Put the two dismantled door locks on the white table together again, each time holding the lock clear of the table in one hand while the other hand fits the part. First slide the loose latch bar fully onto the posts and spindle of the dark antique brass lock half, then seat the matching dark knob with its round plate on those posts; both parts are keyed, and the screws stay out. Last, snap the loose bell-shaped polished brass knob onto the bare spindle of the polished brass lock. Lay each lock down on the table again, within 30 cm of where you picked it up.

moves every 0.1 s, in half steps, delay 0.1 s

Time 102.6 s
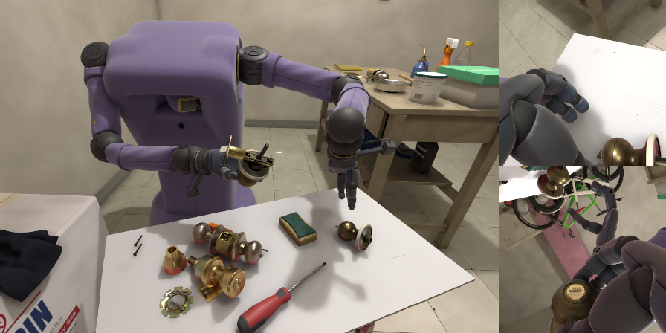C529 R499566360539468414592512537040t517512606i526567607m507567607e393579421 L560588369508593464468468411062t517498606i526421606m507421606e571537433

L502498502501542494500
L502498502501542494500
L504498501501542494500
L504498499501542494500
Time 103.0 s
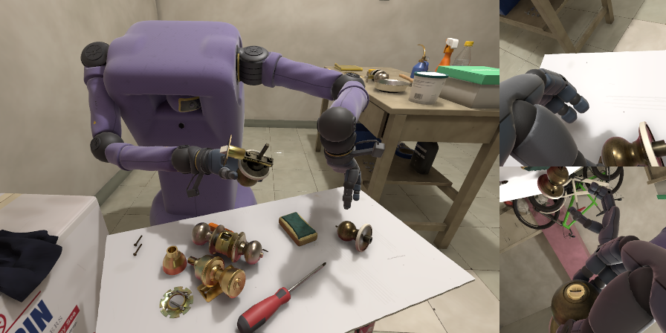C529 R499566360539468414592512537040t517512606i526567607m507567607e393579421 L561589369501593464443470423062t517498606i526421606m507421606e572536436

L504498499499542494500
L502498502499536494500
L502496502501526496500
L500496500502514498500
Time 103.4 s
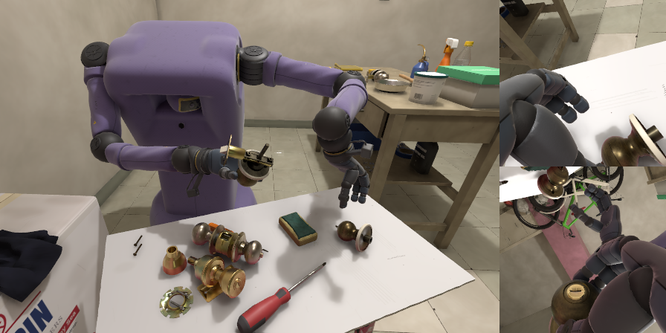C529 R499566360539468414592512537040t517512606i526567607m507567607e393579421 L562589369495593465424473441062t517498606i526421606m507421606e574536439

hold
L498496502
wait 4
L498494500
hold
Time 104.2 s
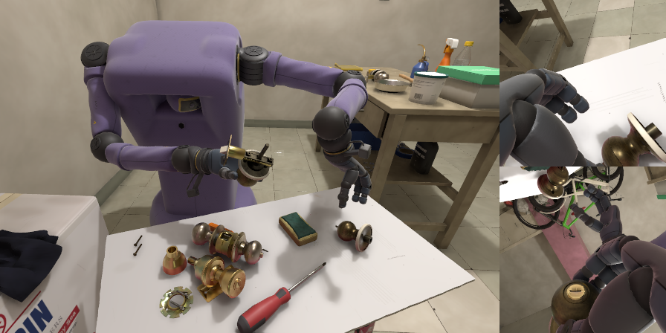C529 R499566360539468414592512537040t517512606i526567607m507567607e393579421 L562589369494593465423474442062t517498606i526421606m507421606e574535439

hold
hold
L497520492502500502500
L493544481507500503500
L491556477508502501500
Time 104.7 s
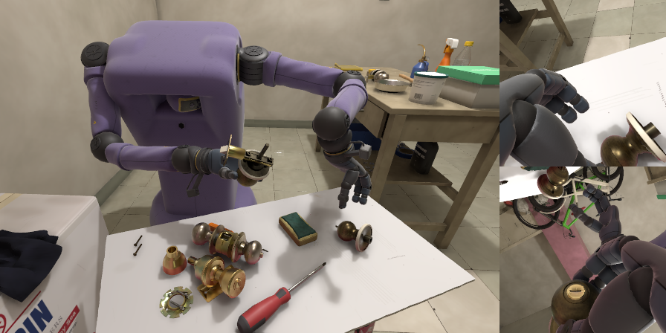C529 R499566360539468414592512537040t517512606i526567607m507567607e393579421 L561594366493594467423474442062t517498606i526421606m507421606e572538436

L491554479e477520465
L494548485502500500500
L496536488
L497520494
